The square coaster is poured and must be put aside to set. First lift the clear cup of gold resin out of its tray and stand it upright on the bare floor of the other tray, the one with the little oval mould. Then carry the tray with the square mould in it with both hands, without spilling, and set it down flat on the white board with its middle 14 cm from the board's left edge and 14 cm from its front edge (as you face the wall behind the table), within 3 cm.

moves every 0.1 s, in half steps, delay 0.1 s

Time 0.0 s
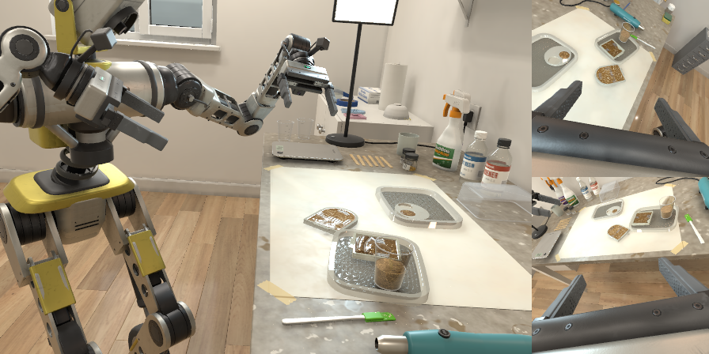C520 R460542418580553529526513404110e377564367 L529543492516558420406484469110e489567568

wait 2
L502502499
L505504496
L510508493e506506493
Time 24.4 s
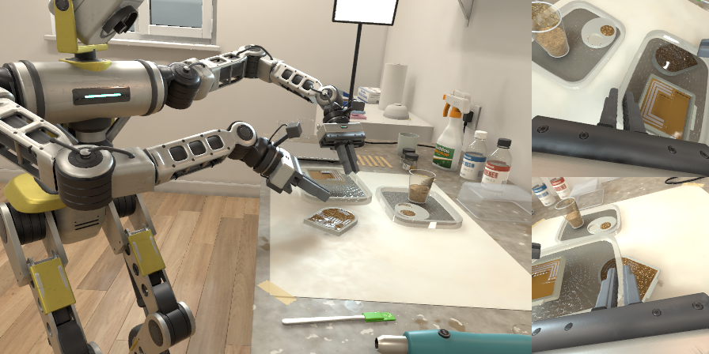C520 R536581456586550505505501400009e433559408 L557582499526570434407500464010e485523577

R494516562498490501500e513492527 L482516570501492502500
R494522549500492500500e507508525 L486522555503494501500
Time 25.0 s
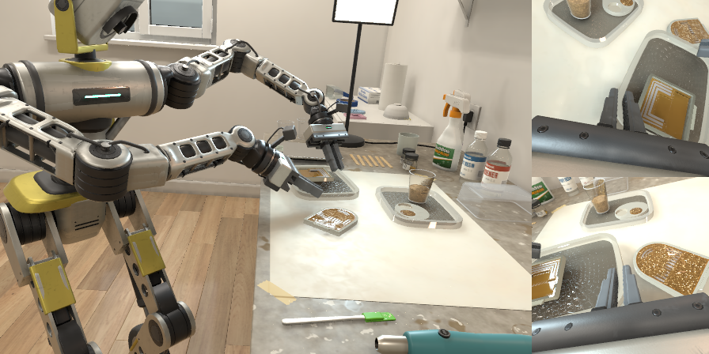C520 R535587470586550511512501401009e435561415 L553588515530570435409500458010e477522581

R500516500 L499516503
R500510500 L501510502
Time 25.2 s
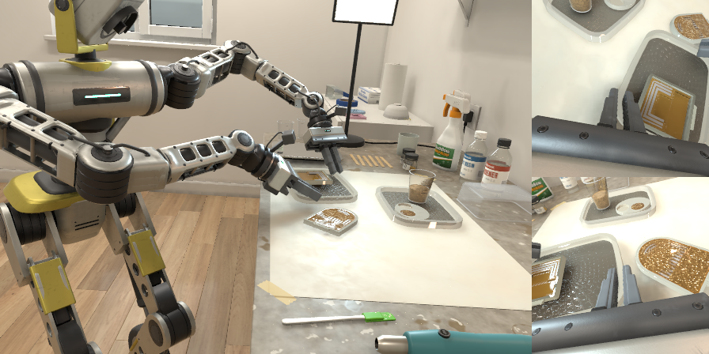C520 R535590471586550511513500401009e435562415 L553590515530570436409500458010e477523581

R498506501500500500517 L501506502
hold
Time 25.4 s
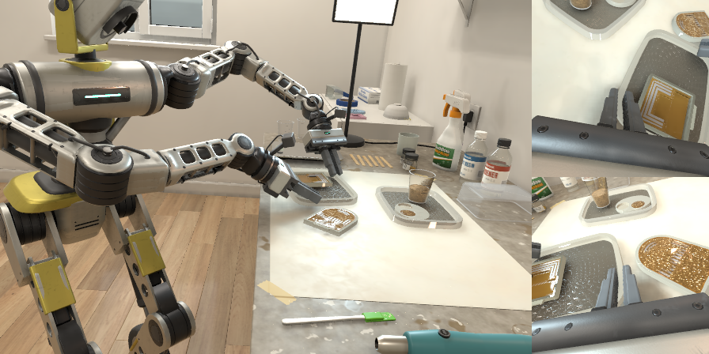C520 R535590471586550511513500401009e435562415 L553591515530571436409500458010e478523580

hold
hold
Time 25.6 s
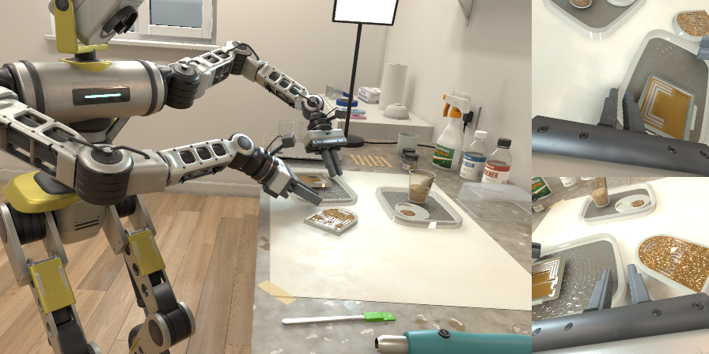C520 R535591471586550511513500401026e435562415 L553591515530571436409500458010e478523580

hold
hold
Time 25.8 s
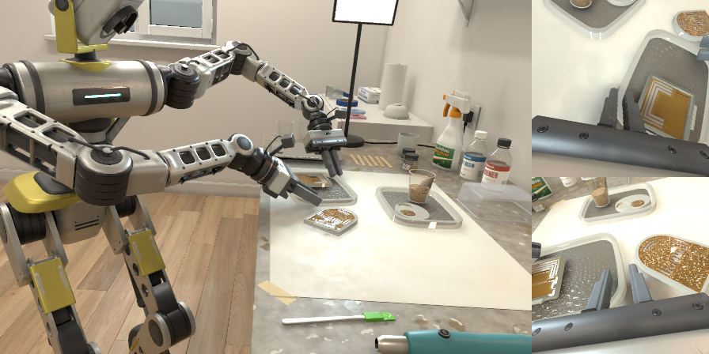C520 R535591471586550511513500401026e435562415 L553591515530571436409500458010e478523580

R498490496
R494478492500500500540
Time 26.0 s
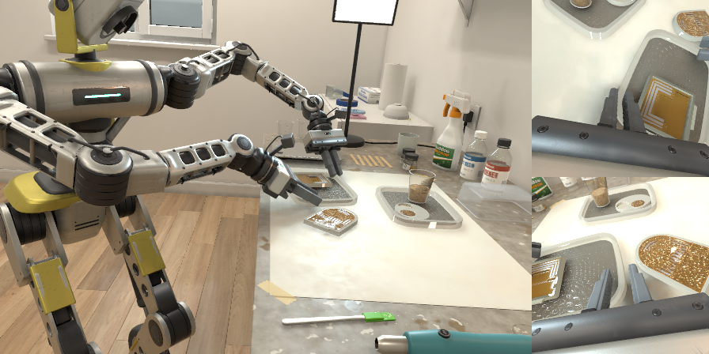C520 R535591471586550511513500401026e435562415 L553591515530571436409500458010e478523580

R483462477500500500540
R473452462500500500540 L501500502
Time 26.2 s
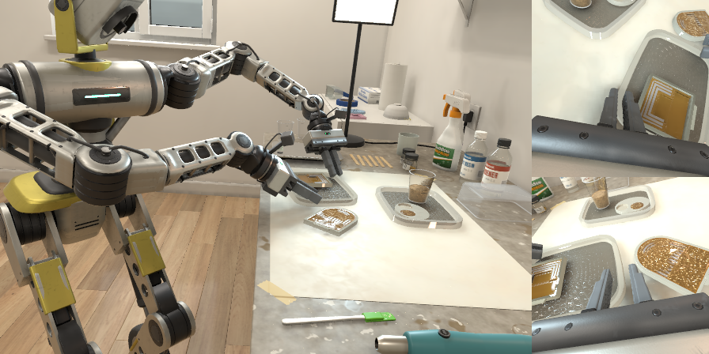C520 R534588470586550511513500401041e434561412 L553591515530571436409500458010e478523580

R463444444500500500513 L505500506
R457444436 L510500513
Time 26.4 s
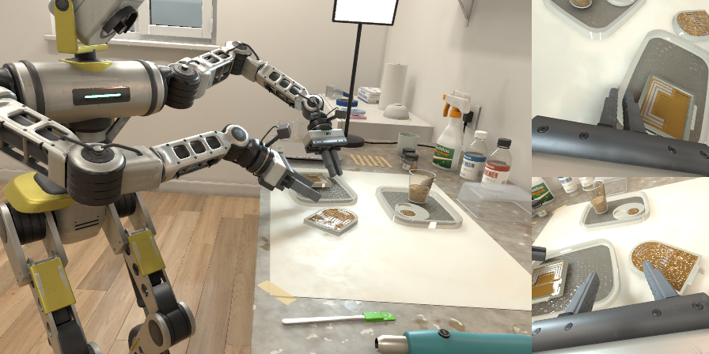C520 R530582465586550511513500401066e432559405 L553591515530571436409500458010e478523580

R453444433e467470425 L517500517
R456448434e466468432 L518500520500502500500
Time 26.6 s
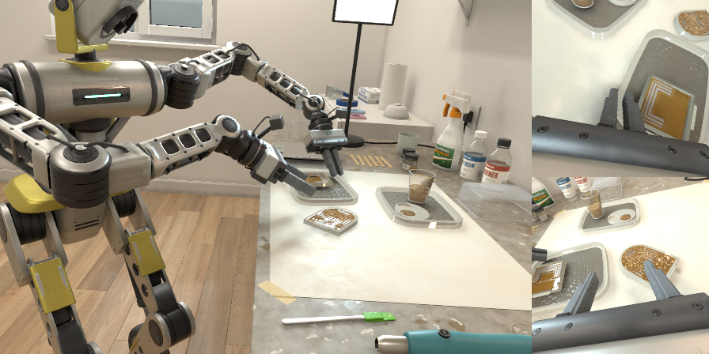C520 R525576458586550511513500401070e428556397 L555591517529571436409500458010e478524580

R466460450 L520500524
R478474466 L517500523
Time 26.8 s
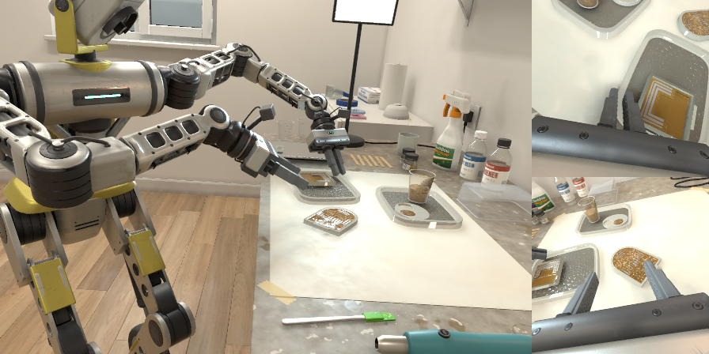C520 R521570451586550511513500401070e425553391 L557591519529571435409500459010e479525580

R491488485 L515500517
R497496495 L510500513500500500515
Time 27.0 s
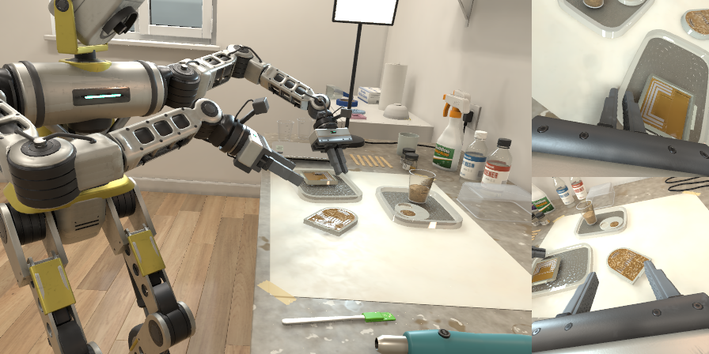C520 R519568448586550511513500401070e424552389 L558591522529571435409500459010e480526580

L505500506
hold
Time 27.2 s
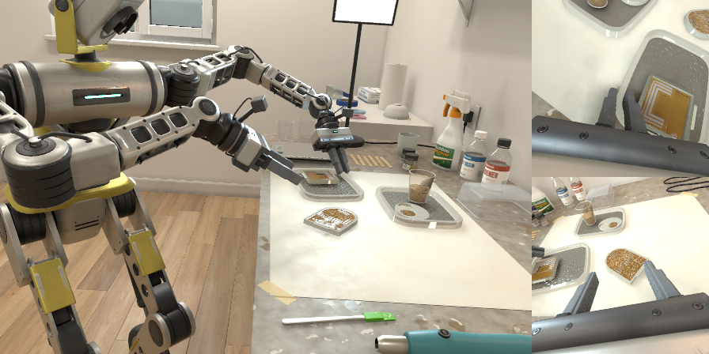C520 R519568448586550511513500401070e424552389 L559591523529571435409500459025e480526580

hold
hold
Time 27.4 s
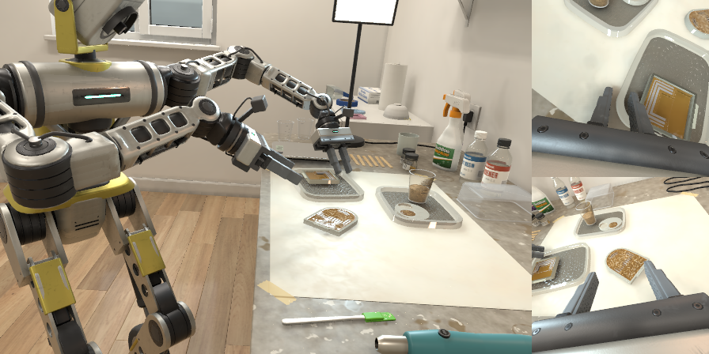C520 R518568448586550511513500401070e424552389 L559591523529571435409500459025e480526580

hold
L500494500
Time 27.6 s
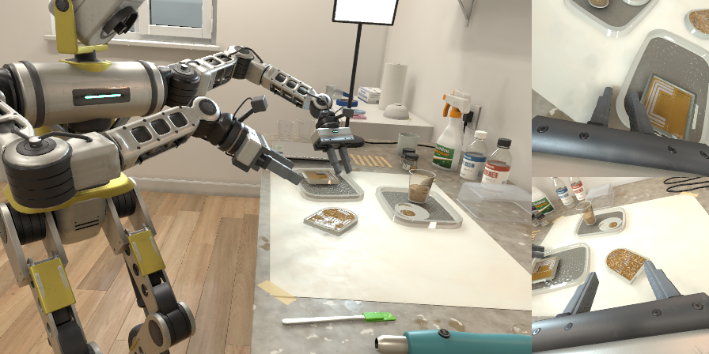C520 R519568448586550511513500401070e424552389 L559591523529571435409500459025e480526580

L500484500500500500540
L499466503500500500540
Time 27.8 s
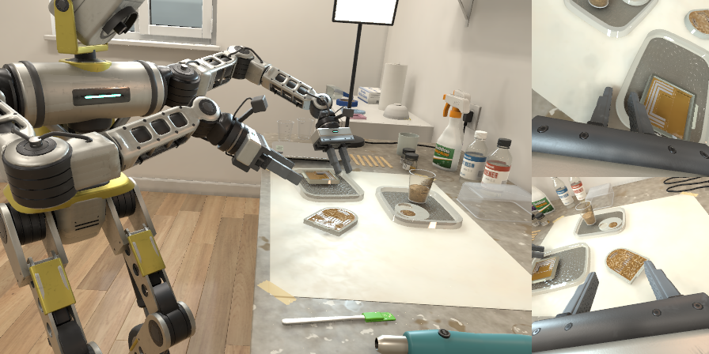C520 R519568448586550511513500401070e424552389 L560590523529571435409500459026e479526580

L497448508500500500530
L497430512
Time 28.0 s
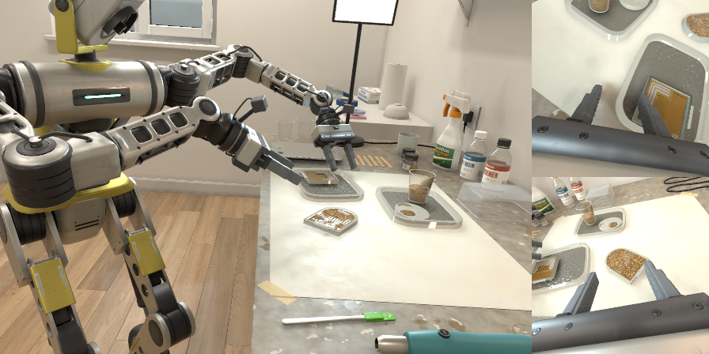C520 R519568448586550511513500401070e424552389 L559586523529571435409500459070e478524580

L494418516e477484507
L492420517e477488507
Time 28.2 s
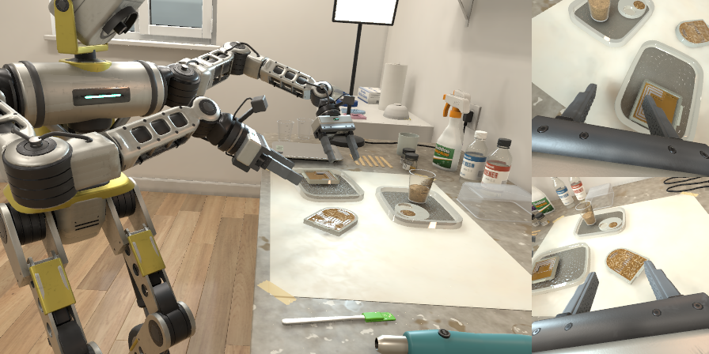C520 R519568448586550511513500401070e424552389 L559578525529571435409500459070e475522581

L495430518
L497450512
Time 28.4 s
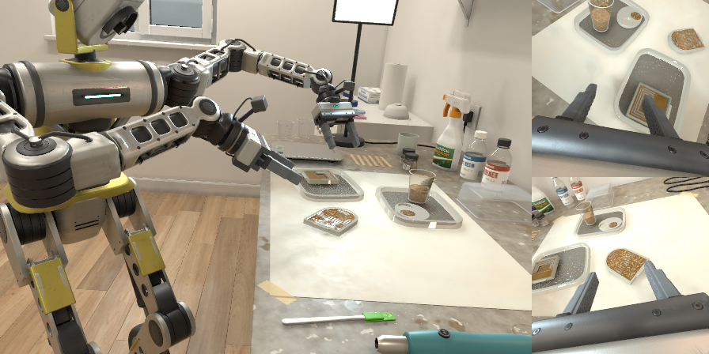C520 R519568448586550511513500401070e424552389 L558570526529571435409500459070e473521582

L497468508
L497484504
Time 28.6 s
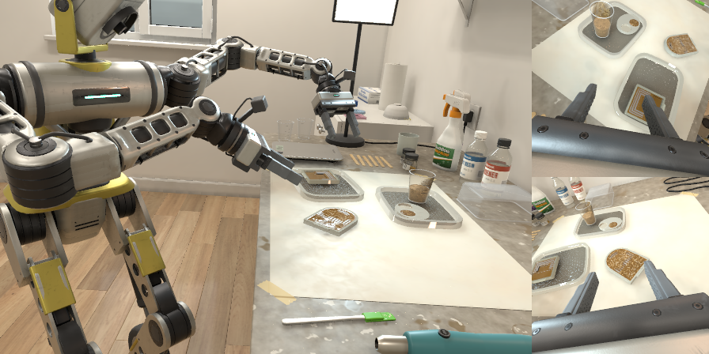C520 R519568448586550511513500401070e424552389 L558565528529571435409500459070e472520582

hold
hold
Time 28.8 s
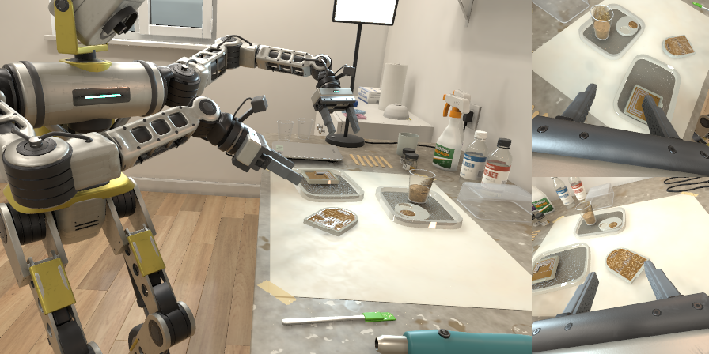C520 R519568448586550511513500401070e424552389 L558564528529571435409500459070e472520582

hold
hold
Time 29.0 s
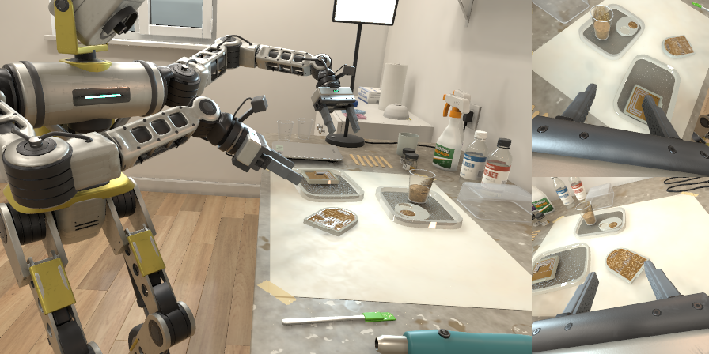C520 R519568448586550511513500401070e424552389 L558564528529571435409500459070e472520582

hold
hold
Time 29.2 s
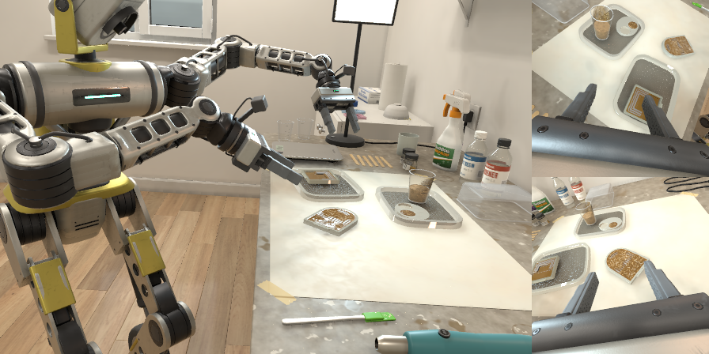C520 R519568448586550511513500401070e424552389 L558564528529571435409500459070e472520582

hold
hold
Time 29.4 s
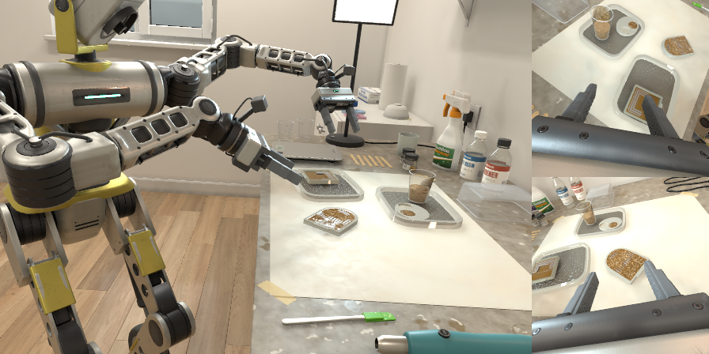C520 R519568448586550511513500401070e424552389 L558564528529571435409500459070e472520582

hold
hold
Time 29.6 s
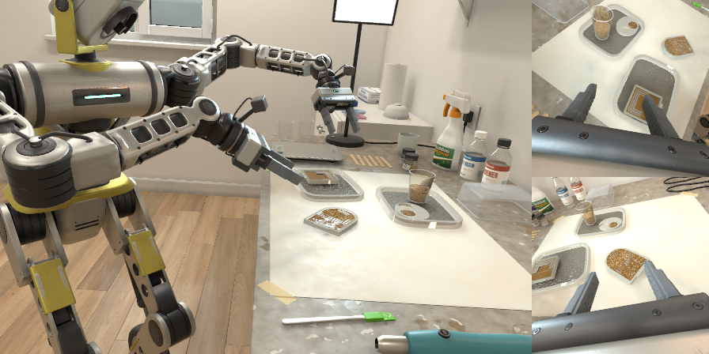C520 R519568448586550511513500401070e424552389 L558564528529571435409500459070e472520582

hold
hold
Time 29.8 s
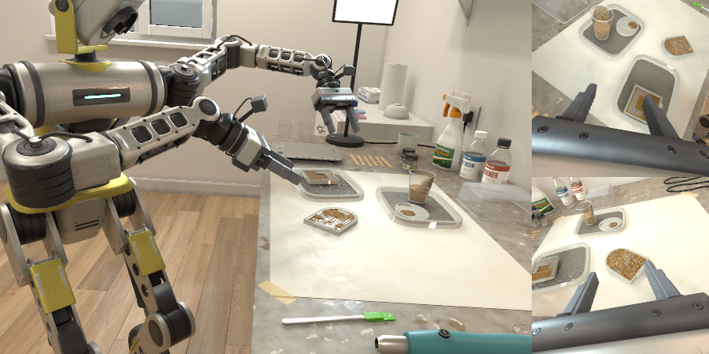C520 R519568448586550511513500401070e424552389 L558564528529571435409500459070e472520582

hold
hold
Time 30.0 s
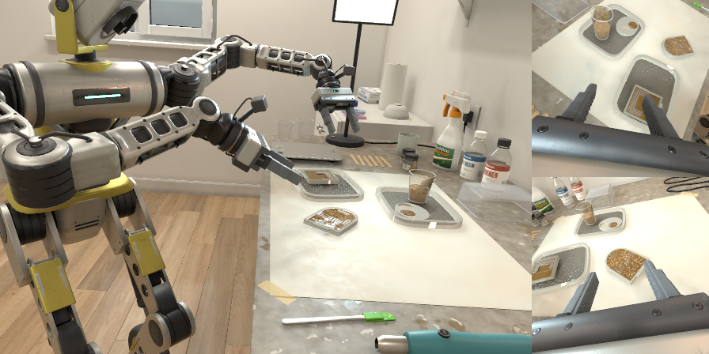C520 R519568448586550511513500401070e424552389 L558564528529571435409500459070e472520582

hold
hold
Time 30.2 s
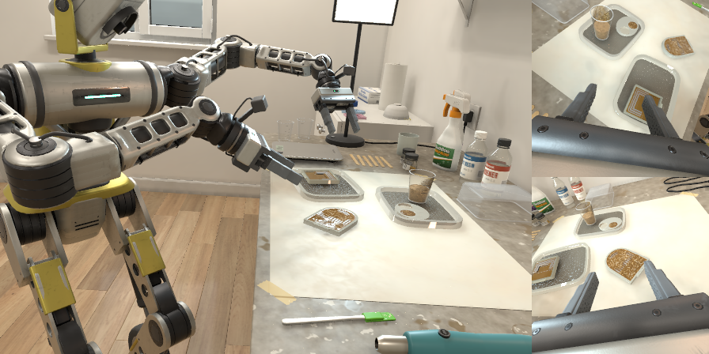C520 R519568448586550511513500401070e424552389 L558564528529571435409500459070e472520582

done
